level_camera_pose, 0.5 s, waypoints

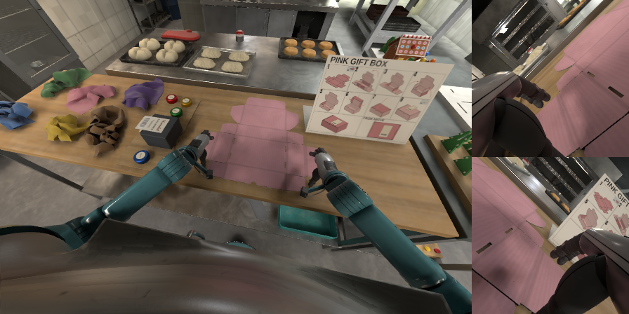R 282 510 288, 7 94 33, 19 -33 92, 96, tips 14 -12 123, 21 106 124, 4 106 125. L -113 510 369, 7 94 33, -19 33 -92, 96, tips 14 12 123, 21 -106 124, 4 -106 125. Base. Camera 541, 0 83 55, 100 0 0
R571627322507594533519467592096t500500500i500500500m500500500 L472627342507594533481533408096t500500500i500500500m500500500 B500500500

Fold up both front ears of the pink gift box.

R568629322491593537525466591096t504499500 L474629342523592531487534407096t505501500
